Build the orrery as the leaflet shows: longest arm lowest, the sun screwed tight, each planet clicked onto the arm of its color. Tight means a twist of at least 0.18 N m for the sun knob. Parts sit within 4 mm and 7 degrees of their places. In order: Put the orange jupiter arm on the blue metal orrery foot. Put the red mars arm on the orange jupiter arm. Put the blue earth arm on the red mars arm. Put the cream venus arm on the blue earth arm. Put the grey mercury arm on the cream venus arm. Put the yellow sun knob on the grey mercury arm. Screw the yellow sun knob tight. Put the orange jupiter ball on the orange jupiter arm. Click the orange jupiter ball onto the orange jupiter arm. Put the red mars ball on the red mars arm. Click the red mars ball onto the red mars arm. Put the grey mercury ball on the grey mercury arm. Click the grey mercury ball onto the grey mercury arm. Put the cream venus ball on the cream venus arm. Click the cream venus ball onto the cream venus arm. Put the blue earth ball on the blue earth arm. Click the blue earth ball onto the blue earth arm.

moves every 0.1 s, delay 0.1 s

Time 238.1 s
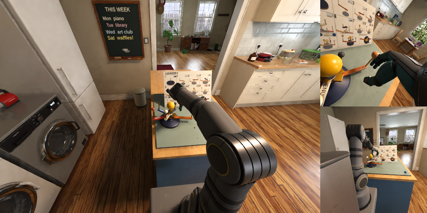C540 R542610373491597521588498547036t513515604i520564605m506564605e536553271 E495539

R578510494506500501500
R577512491506500501500
R576515488507500502500
R574517484507500502500
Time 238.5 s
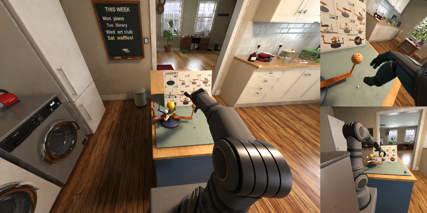C540 R562613372489596527588497547036t513515604i520564605m506564605e537553268 E495539

R573520480507500501500
R571522477507500501500
R569525474506500501500
R568527472506500501500
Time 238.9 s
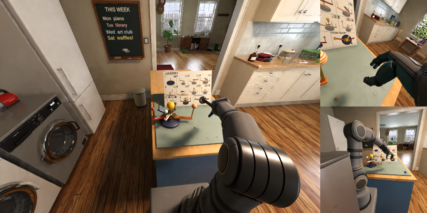C540 R583618367487593533588495548036t513515604i520564605m506564605e539553267 E495539

R568527471506500501500
R568528470506500501500
R568528470507501501500e540507501
R567528470507501500500
